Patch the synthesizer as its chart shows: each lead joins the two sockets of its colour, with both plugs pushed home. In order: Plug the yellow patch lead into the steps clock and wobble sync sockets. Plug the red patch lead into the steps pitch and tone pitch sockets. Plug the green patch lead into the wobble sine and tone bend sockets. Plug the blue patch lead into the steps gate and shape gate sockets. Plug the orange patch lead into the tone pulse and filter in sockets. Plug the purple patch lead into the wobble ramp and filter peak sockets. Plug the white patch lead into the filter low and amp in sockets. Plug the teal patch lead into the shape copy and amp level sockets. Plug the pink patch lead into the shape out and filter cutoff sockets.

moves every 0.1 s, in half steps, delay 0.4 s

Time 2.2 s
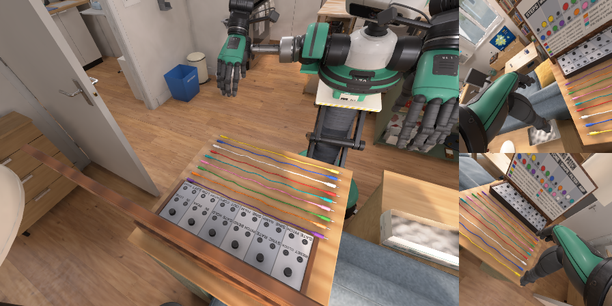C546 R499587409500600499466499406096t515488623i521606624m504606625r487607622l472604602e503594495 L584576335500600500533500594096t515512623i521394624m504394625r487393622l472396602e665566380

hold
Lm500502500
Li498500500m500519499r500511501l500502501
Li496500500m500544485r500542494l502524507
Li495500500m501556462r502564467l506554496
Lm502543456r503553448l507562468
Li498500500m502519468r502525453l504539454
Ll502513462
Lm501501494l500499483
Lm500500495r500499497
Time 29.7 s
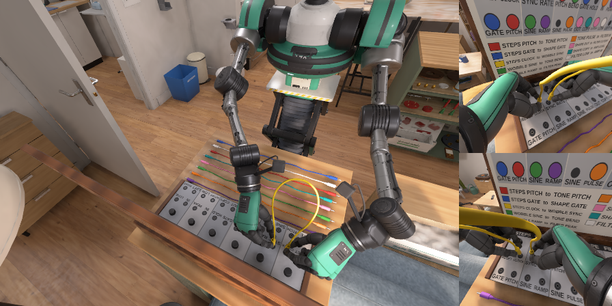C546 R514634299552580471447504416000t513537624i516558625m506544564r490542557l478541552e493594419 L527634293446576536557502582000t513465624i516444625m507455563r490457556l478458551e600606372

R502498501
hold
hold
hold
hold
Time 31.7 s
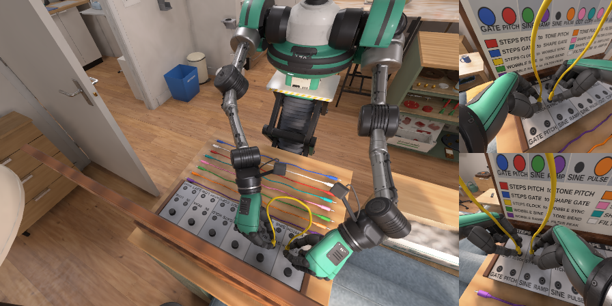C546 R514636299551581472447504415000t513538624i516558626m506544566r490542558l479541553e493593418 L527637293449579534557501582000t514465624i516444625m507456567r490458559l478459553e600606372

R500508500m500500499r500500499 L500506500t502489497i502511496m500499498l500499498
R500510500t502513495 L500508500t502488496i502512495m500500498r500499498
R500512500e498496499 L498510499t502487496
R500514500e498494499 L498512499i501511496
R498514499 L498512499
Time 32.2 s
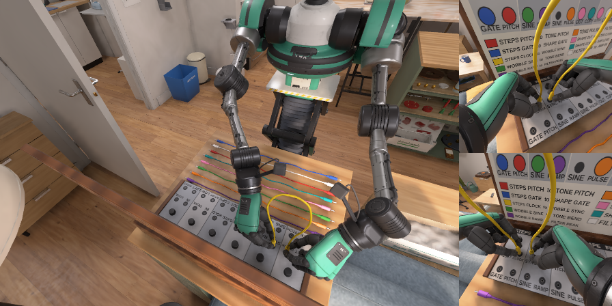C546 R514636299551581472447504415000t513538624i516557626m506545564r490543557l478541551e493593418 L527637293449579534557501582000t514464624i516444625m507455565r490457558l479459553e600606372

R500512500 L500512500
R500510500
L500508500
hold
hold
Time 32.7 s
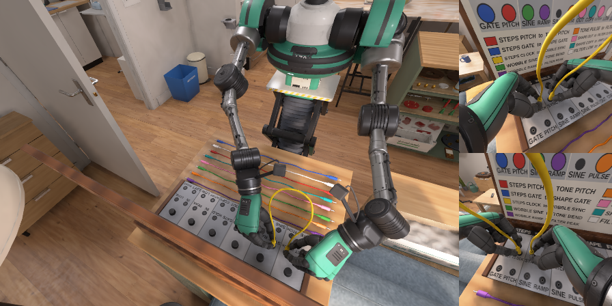C546 R514638299551581472447504415000t513537624i516556625m506545563r490543556l478541551e493592418 L527638293449579534557501582000t514464624i516445625m507455563r490457556l478458551e600606372

R500504500492500494500t501509498i501493498 L500502500504500502500t500492498i501508498
R499498502485500489500t500502500i500498500 L502498501505500504500t500498500i500502500
R497492501489500491500t500499500i500501500 L500492500t500501500i500499500
R500484500t500498500 L499486502t501502500
R507480499t501498499i500501499 L498482504i500498499
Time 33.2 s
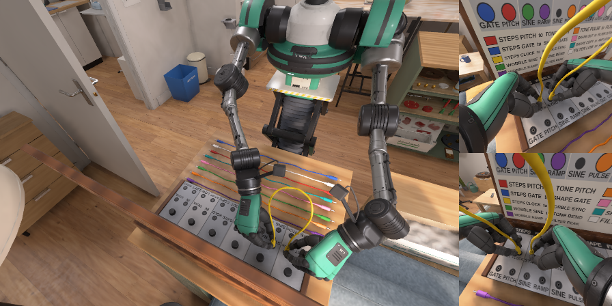C546 R515638299552580471447503415000t513537624i516556625m506545563r490543556l478541551e492593419 L527638293449579534557501583000t514464624i516445625m507455563r490457556l478458551e600606372

R504482500t501498500i500503500 L498484504t501502500
R504490500t501498500 L499490502t500502500i499498500
R500496500m500500502r500499502l500499501 Lt500501500i499497500m500500501r500501501l500500501
Rt501498500m500498504l500499503 Lm500500504r500502503l500502503
Rm500497506r500498506 Li500498500m500501504r500503504l500501503
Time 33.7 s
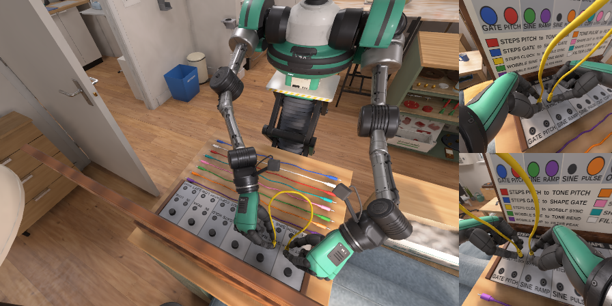C546 R515635298556576466447500415002t512535624i516558625m506545563r490543556l478541551e489595420 L527636293448577536556500583002t514466624i516443626m507455563r490457556l478458551e600606372

Rt501499500m500499506r500499504l501499505 L500498500m499501507r500502506l501502505
Rt501500500 Lm499500505r500500504l500500503
Rm500500503r500500502 Lm500499504r500500504l500500503
Rt501505500i500495500m500501504r500499505l501500503 L499500502502500501500t500495500i500505500m500500504r500500504l500501503
R500500500500502500500 L501500503l501501503
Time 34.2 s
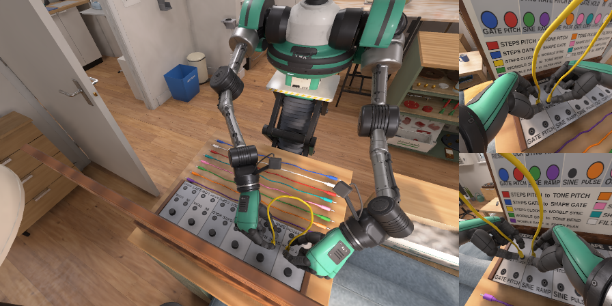C546 R515634298556576466447500415004t514532624i516561626m506543567r490541559l478540553e489594420 L527635293448577536556500583005t514468624i515439625m507456566r490459559l478460553e600606372

Ri500494500r500500503l500500502 L502500501t500495500i500505500
Rt500504500i501494500m500500501 Lt501495500i501505500m500500501
R499500502t500504500i501496500 Lt500498500i500502500
R499502502t500503499i501495498 L500502500t501496498i501505498r500500499
R500508500t500507497i501492496m500500498r500500498l501500498 L500506500t501492496i502509496m500500497r500500497l500500498
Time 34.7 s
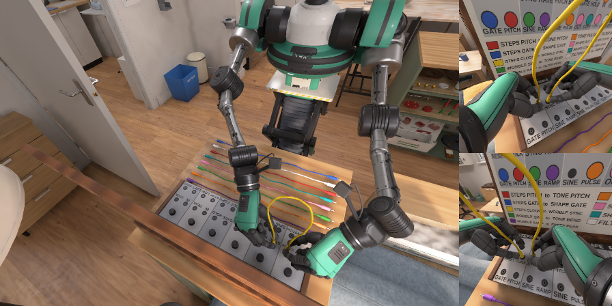C546 R515634298556576465447500415000t515535624i516558626m506544573r490540565l479539559e489595420 L527635293447577536556500583000t514465624i516442626m506456573r490460566l478461559e600606372

R500512500t501514496i502486495m500500497r500500497 L500512500t501489495i502511495
R500516500t501516496i502486495m500500497l501500497 L500516500t501489496m500500497r500500497l501500497
R500522500t501515496m500500497r500500497 L500520500m500500497r500500497l501499497
R500528500m500500497r500500497l501500498 L498526499m500500497r500500497
R499532497m500500497l500500498 L496530498m500500497r500500497l500500498
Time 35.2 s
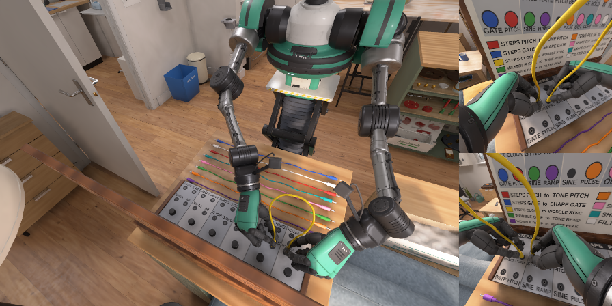C546 R515634298555575465447500415000t515536624i516553626m506544573r490540565l479539558e489595420 L527635293447577536556500583000t515462624i517445625m506456573r490460565l479461559e600606372

R499532497m500500497r500500497l500500498 L496530498m500500497r500500497l500500498
R496532498 L499528497
Rm500500497r500501497l500501498 L502522496m500500497r500499497l500499498
R499524502 L502522501
R501524503m500500497r500501498l500501498 Lt499489497m500500497l500499498
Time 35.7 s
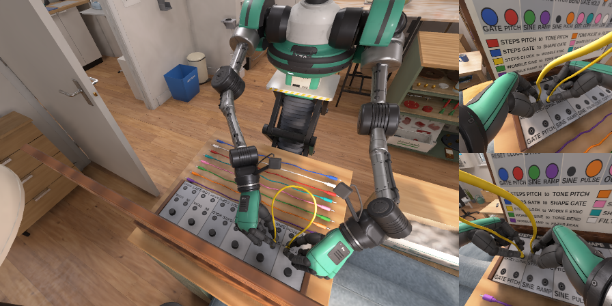C546 R515635298556575464447499415000t516538625i516554626m506544569r490540561l479539555e490595420 L527636293446576535556501583000t517462624i517445624m506456569r490460561l479460555e599605372

R502524501 L499520502
R502520501m500501498r500501498l500501498 L499518502m500499498r500499499l500499499
R500512500 L499510502
R500508500 L500506500
R500508500r499502499 L500506500r499499499
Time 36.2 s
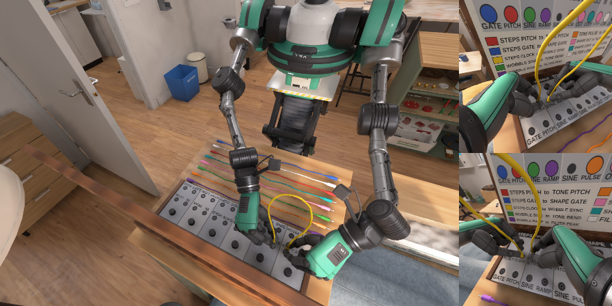C546 R515636298556575464447499415000t517538625i516554626m506544565r490541558l478541552e490596420 L527637293446576536556501583000t517462624i517445625m506456564r490459557l478459552e599605372

hold
hold
hold
hold
hold
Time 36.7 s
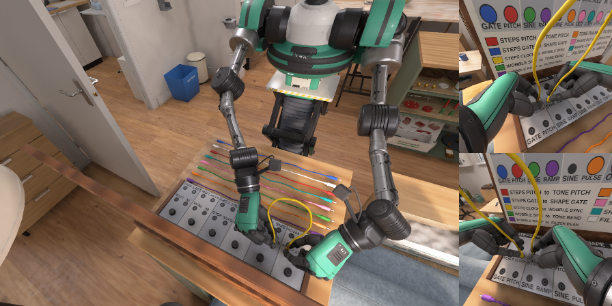C546 R515636298555575465447500415000t516538625i516554626m506545563r490542556l478541551e490596420 L527637293447577536556500583000t517462624i516445625m506455563r490458556l478458551e600606372

R490502504 L509500495r500499500
R480494511t500509497i502490497m500500502r500499502l500499501 L519490491t499494498i501506498m500500502r500500502l500501501
R480478522t499500498i500502499m500499507r500499504l501498505 L529474493t499502500i500499500m500501507r500502506l501503503
R487460538501500503500t499494499i499508499m500500508r500498508l501497506e445498527 L535458504t499509501i499491501m500501506r500502505l501502507
R513454562502500505500t499491500i498515501m500500506r500499505l501499507e439500538 L537454537497500497500t499510501m500501508r500502507
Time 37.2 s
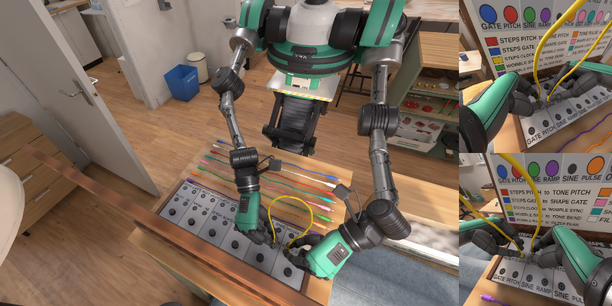C546 R515636298555575465447500415000t516538625i516554626m506545563r490543556l478542551e490596420 L527637293447577536556500583000t517462624i516445625m506455563r490458556l478458551e600606372

R533460583504498506500i499511500m500500505 L539456568496500494500i499493501l500500504
R539472594507498509500i500504500r500500502 L544468581495500491500m500501504r500500504l500500502
R536480595511498515500 L549480581495500487500m500500502
R529488592515498521500i500499499r500500502l500500501 L550488577491500481500
R518494587517496527500e472482516 L551492571488500478500
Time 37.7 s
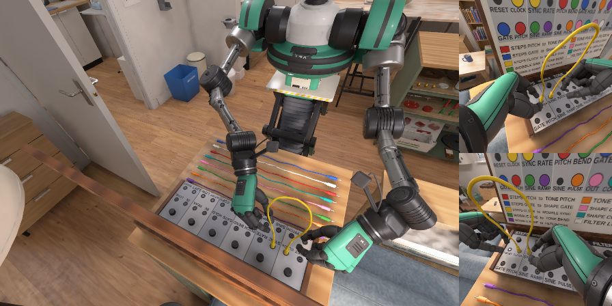C546 R514628309553577466446499416005t515533624i515562626m507544571r490541563l479539558e479596427 L535628297448578535556500583005t515467624i516439625m507456571r490460563l479461558e605609373

R491496579519496532500r500499501 L541494558487500473500
R464496572520496534500r500499501 L532496543486498471500
R450498568521496533500 L526498532484498470500
R446500568521498533500r500500501 L521500528483498469500
R442506571521498533500 L518502529483498469500
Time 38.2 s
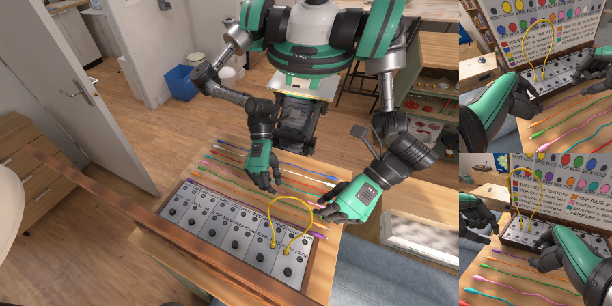C546 R520624336535591477448498415007t515531624i516562625m507544574r490541565l478539560e467595437 L550624318464590524554499584007t515469624i516437626m507457574r490460566l478461559e623623386

R440512572521496533500e467476532 L519506532484498470500
R437520574519496532500e468478535 L517512533484498470500
R434524570519498532500e471484538 L515518532482498471500
R434528570520498530500e474490541 L515524532482498471500
R436530571518498529500e475490544 L515528532484498470500
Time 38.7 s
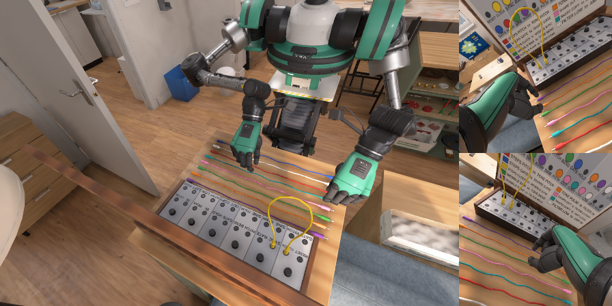C546 R504625356506600495450499413007t515531624i516563625m507544574r490540566l478539560e458589444 L557625326490599508551498586007t515469624i516437626m507457574r490460566l478461559e631622387

R437534574516498528500e476492547 L517534533484496470500
R438536572516498528500 L517536533483496469500
R439538570517498527500 L518542535483498469500
R442540567516498524500 L518546535484498472500
R452536554511498520500 L516540528486498477500
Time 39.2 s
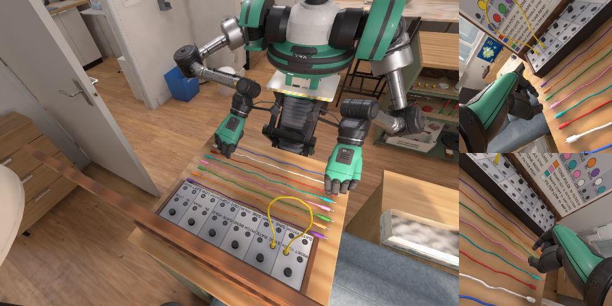C546 R487632374481598509452499412007t515531624i516563625m507544574r490540566l478539560e452587454 L562631333515599493549499587007t515469624i516437626m507457574r490460566l478461559e635622388

R467526538507500514500 L513532521490498483500
R483514519506500507500 L506518511
R496504505
L500500500501500498500
hold
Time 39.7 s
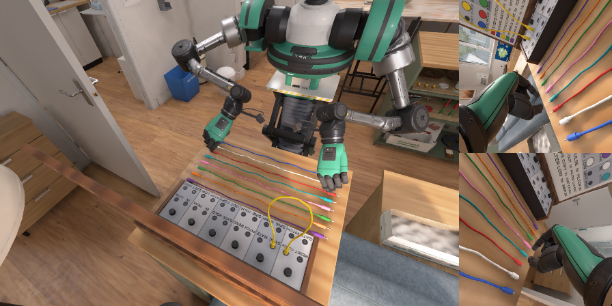C546 R472642391460590520453499412007t515531624i516563625m507544574r490540566l478539560e448586467 L568641341539590479546500589007t515469624i516437626m507457574r490460566l478461559e639623391

hold
R501502503501500509500 L501502503496500494500
R502506505504502517500 L502506505490500487500
R506512507507502525500e513510462 L503512508484500481500
R506518507509502532500 L504518510479502476500
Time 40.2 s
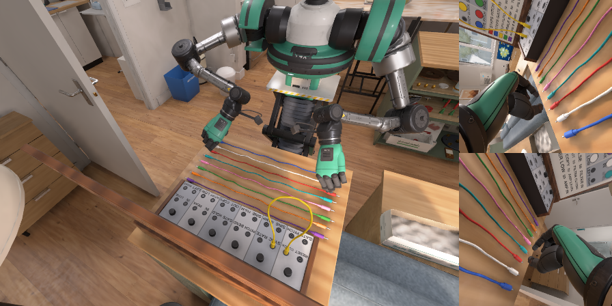C546 R470643393459588522453500412007t515531624i516563625m507544574r490540566l478539560e447586469 L568643342542588478546500589007t515469624i516437626m507457574r490460566l478461559e639623392

R506524507510502534500 L506526511478502474500
R507532509510502532500 L506534511478500474500
R506538507507500525500 L502540510482500480500
R505544504504500517500 L501544507488500486500
R503540503502500510500 L503538503494500493500
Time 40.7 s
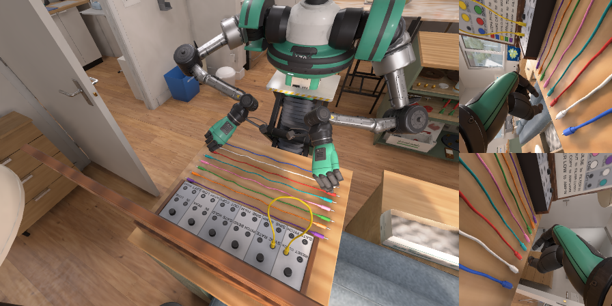C546 R471646395440574529452495412007t515531624i516563625m507544574r490540566l478539560e451590459 L570646343557575465547505588007t515469624i516437626m507457574r490460566l478461559e638623392

R501528503 L501528503
R500514500 L500514500
Rt503499501
Rt504498501 Lt503501501
Rt505498501
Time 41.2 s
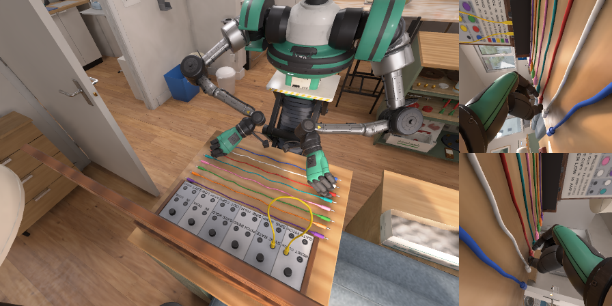C546 R471656396430564532453492412006t512532624i516563625m507544574r490540566l478539560e456597454 L571656344565564458548508587007t514469624i516437626m507457574r490460566l478461559e636625394

Lt504501501i500501500
Rt504503501i501496501 Lt503495500i500505500
hold
Rt503504500i500495500 Li500506500
Rt503506500i501492499 Lt503495500i501506500
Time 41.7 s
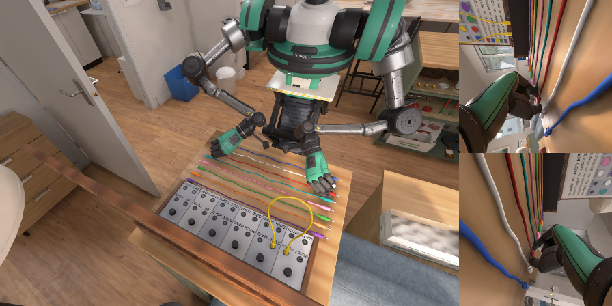C546 R471656396430564532453492412006t512532624i515563625m507544574r490540566l478539560e456597454 L571656345565564458548508587006t512468624i516437626m507457574r490460566l478461559e636626394

Rt503507500i501491499 Lt503495500i501506500
Ri501491499 Lt503497499i501504498
Rt503503500i501491499 Lt503493498i501508497m500500499r500500499l501500499
Rt504506498i502490497r500500499l501500499 Lt503488496i502512495m500500497r500500497l501500497
Rt504511496i503486495m500500497r500500497l501500497 L500504500t503487496i502513495
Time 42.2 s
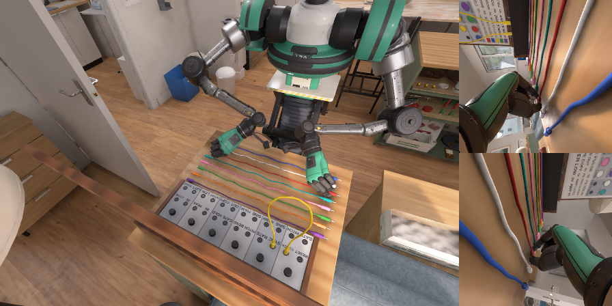C546 R471655395429564531453491412001t512536625i515560627m507544574r490540566l478539560e456597453 L571656345565564458548509587000t513465625i516443627m507457574r490460566l478461559e636626394

Rt504514495i503484494 Lt503487496i502514495m500500497r500500497
Ri502486494m500500497r500500497 Lm500500497r500500497l501500498
Rm500500497r500500497l501500497 Lm500500497l501499498
Rm500500497
Ri503484494m500500497r500500497 L500504500503500499500m500500497r500499497l500500498
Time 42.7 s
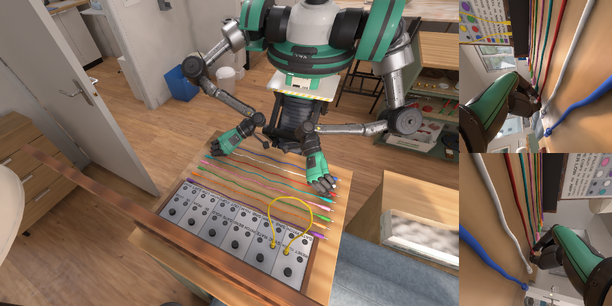C546 R471655395429564531453491412000t512536625i516556627m507544572r490540564l479539557e456597453 L571656344564564458548509587000t513464624i516444626m507457571r490460563l479461556e636625394

Rt503512496m500500497r500501497l500500498
Lm500500497l500500498
R498506504m500500497r500501497l500500498 L500500500m500500497r500499497l500499498
R498500504 L500496500
R498494504m500500497r500501498l500501498 L500490500
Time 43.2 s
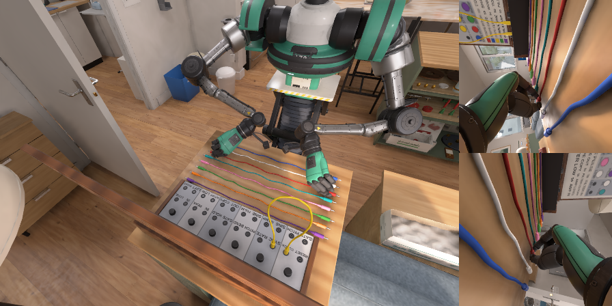C546 R471655395429564531453491412000t513538624i516558627m507544567r490540559l479539554e456597453 L571656344565564458548508587000t513463624i516443626m507456567r490459559l479460553e636625394

R498488504 L500484500t503489497i502511496m500499498r500499499l500499499e502494490
R500482500498500495500t503511496i502487495m500501498e493486501 L499480502501500503500t502493498i501507498
R503480499495500491500t502507498i501491497r499502499l500501500 L497482503503500508500t502494498i501506498m500499500r500499501l500500501
R505478498493502486500t502506498i501492497m500500501r499501501l500501501 L497478503507500516500m500500502
R505476498489502480500t502507498i501493498m500499502 L497476501509498521500t501494498r500500502l501501502
R502474496486502477500m500499503r500499502l501500502 L496474498511498526500m500501502
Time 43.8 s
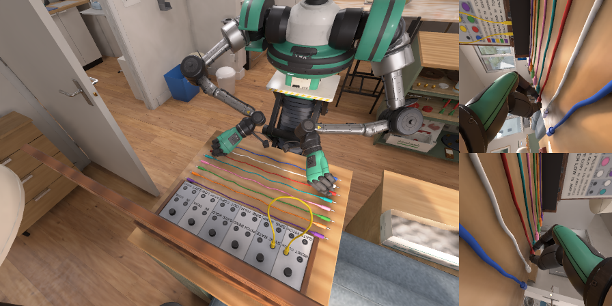C546 R471654396430564532453492412000t513537624i516557626m507544564r490542557l479540551e456596454 L571654344565564459548508587000t513464624i516444626m507456564r490458556l478459551e636625393

R500472496484502472500t502508498 L496470498514498529500
R501468492481502468500 L499466491515498532500
R502466484479502467500 L501466483516498535500
R504466476481502468500 L502466475515498537500
R505466472481500468500e487476527 L505466472513498536500
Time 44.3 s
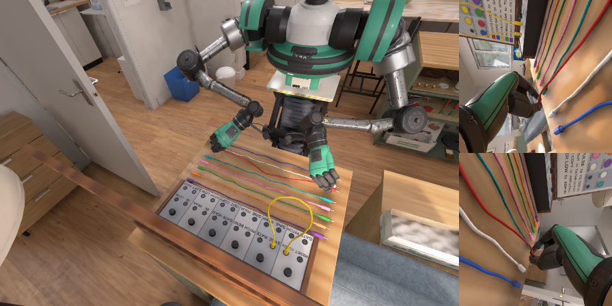C546 R472649395440576526451491413000t513536624i516557626m507544565r490542558l478541552e452592459 L570649345554576464546509588000t513465624i516444626m507456565r490458558l479459553e639624393

R507466468481500468500 L504468469514498534500
R508468464481502468500t501508498i501491498 L502468468516498535500e522488500
R511470463479502467500i501492498 L503468467516498535500
R512472462479502467500t501507498 L502470464514498534500
R515474459481502466500t501508498i501492497 L502474464514498534500
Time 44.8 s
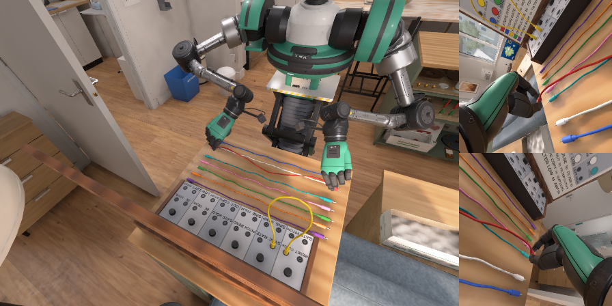C546 R474640389466593510447490416000t514536624i516557626m507544566r490542558l479541553e447587469 L569640340527593477541511590000t513465624i516444626m507456566r490458558l479459553e645622394

R516474457483502467500t501510497i501490496 L499474465517498533500
R516476455486502466500t502508497i501492497m500500499l500500499 L497476464519498532500
R519476454489502465500t502508498i501493498 L494476463523498529500
R522478453491504464500i501492498 L493478465525496528500
R522480453494504463500i501493498 L491480468526494526500
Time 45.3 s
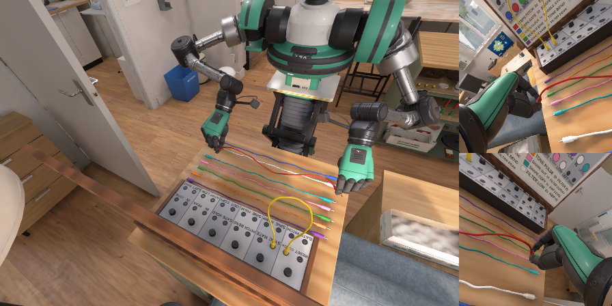C546 R479633378496600493443492418000t513536625i516557627m507544566r490542558l479541553e446584473 L568632332496600491537510593000t513465624i516444626m507456566r490458558l479459553e649620395

R524482452494504463500m500500501l500500501e505502476 L488482471527494524500
R529482451494506463500t502509497i502491497 L483482473527494524500
R533484451496508464500t502510497i502490497m500500499r500501499l501500500 L479484476527492524500
R538488451497508464500t501509497i501491497 L475486483527492524500
R544488451495510465500t501510497i501490497l500500499 L469488487527490524500
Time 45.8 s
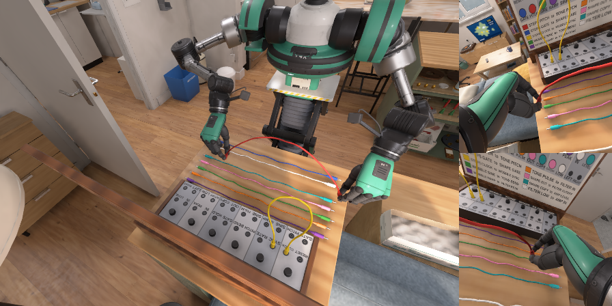C546 R486626363532593482439505421000t513536625i516557626m507544565r490542558l478541552e447585468 L565626323467593515532496595000t513465624i516444626m507456566r490458558l479459553e642621390

R549488449495510465500t502511497i502488496m500501499r500500499l500501499 L462488493527488524500
R559488446493512465500t502512496i502487496m500501499r500500498l500501499 L452490502524488525500
R570492445492512466500t502511497i502489496e530524454 L441492512522488524500
R567492452492510473500t502512496i501488496m500500499r500501499l500500499 L441494517519490521500
R554494464492508482500t502513496i502486495 L453494515513492516500
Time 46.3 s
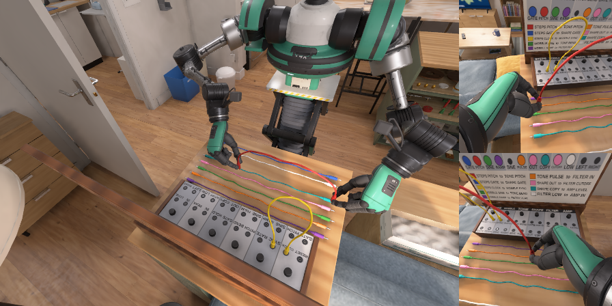C546 R497621349559577474438522425000t513537624i516557626m507544564r490543558l478541552e452590458 L557621318445576534527478594000t513465624i516444626m507456566r490458558l479459553e631621386

R534496480496506490500t502514495 L469496511507496509500
R514498493t502510497i502489497
Rt502507498i501493498m500500501r500500501l501500501 L497498501
Rm500499502r500499501
Ri501492497r500499502l501499502
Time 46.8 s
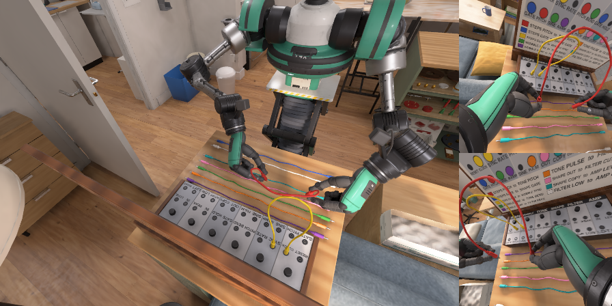C546 R513619337573559465439533428000t513537624i516557626m507545563r490543556l478542551e458595449 L543619321430559540524467591000t513465624i516444626m507456566r490458558l479459553e624624387

R500500496499498502500m500499502 L499500497
R492498484498494506500 L496500490494506500500
R483498467494488510500 L491498481487514499500
R473498450491484516500 L486498471481520499500
R466498441492480520500r500500501 L483498463477524499500t500493498
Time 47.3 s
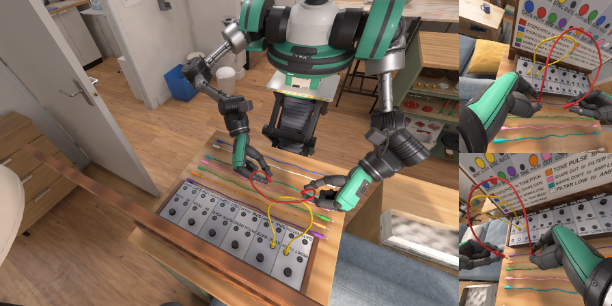C546 R514619336574557464439534428000t513537624i516557626m507544565r490542557l479542552e459596448 L541619322429557540524466591000t513465624i516444626m507456566r490458558l479459553e623624388

R465498438492480520500t501509497i501490497 L481502462475526498500t500492498i501507498
R467500439489480521500t501510497i502489497m500501499r500500499 L480508464475524498500t501491497i502509497
R469506439489480521500t501511496i502488496m500501498l500501499 L480514464475524498500t502490497i502510497m500499499r499500499l500499499
R471514440489480521500t502512496i502487495r500501498 L482518465475524498500t502489497i502511496m500499498r499500498
R472526441489480521500t502514496i502486495m500500498r500501498l500501498 L481524466476524496500t502488496i501512495
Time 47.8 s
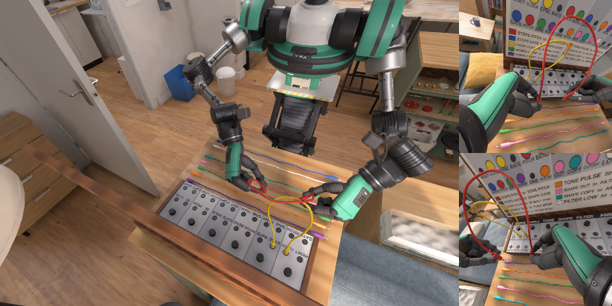C546 R508618324570565471446521418000t513537624i516557626m507544566r490542559l479541553e463592439 L538619315436564543540480590000t513465624i516444626m507456566r490458558l479459553e619619381

R477536451490482520500t503514495 L482532471477522497500i502513495m500500498r500499498l500500499
R487546473495490513500 L490544483483516499500t503487496
R495546491t503513496 L496548494491508501500i502512496
R499536502499500502500 L499540502
R499522502t502510497i502488496 L499524502498500499500t504488497i501511496
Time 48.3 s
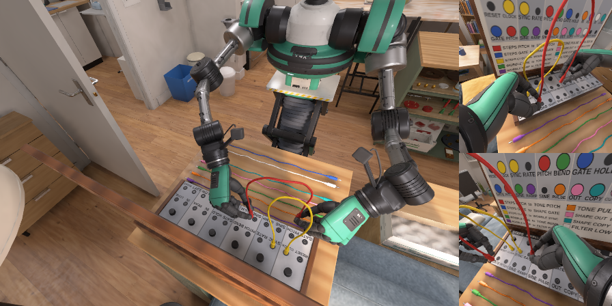C546 R500623308562575477461504408000t512537624i516557626m507545564r490543557l478542551e476589426 L533624305448575541560498580000t512464624i516444625m507455564r490458557l478459552e612612374

R500512500t502507498i501493498 L499512502t504492498i501508497l500499500
Rm500500501r500499501l500499501 Lt504494498i501506498m500500501r500500501l500500501
Rm500500502r500499502l500499502 L502500501t503494498m500500502r500501502
Ll501501502
Rm500500502 Lm500500502
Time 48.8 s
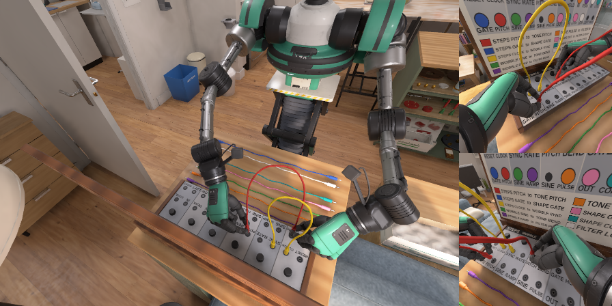C546 R498632306560577478464502407000t512537624i516557626m507545563r490543556l478542551e479592425 L532634303451578539565503576000t512464624i516444626m507455563r490457556l478459551e611613375

L500498500
L500498500
L500496500
hold
hold
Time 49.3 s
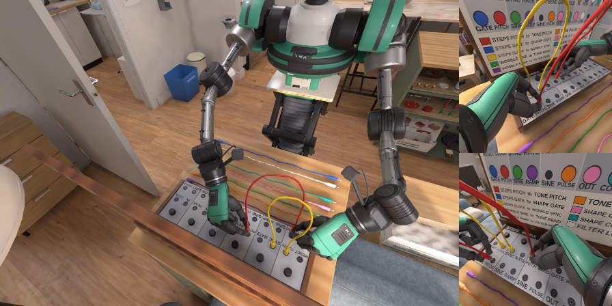C546 R498633306559577478464501407000t513537624i516557626m507545565r490542558l478541553e479592424 L532635303451578539565503576000t513464624i516444626m507455565r490458558l478459553e611613376

hold
hold
hold
R501502503503500503500 L498504499507500494500
R501504503504498506500 L499506497513500490500
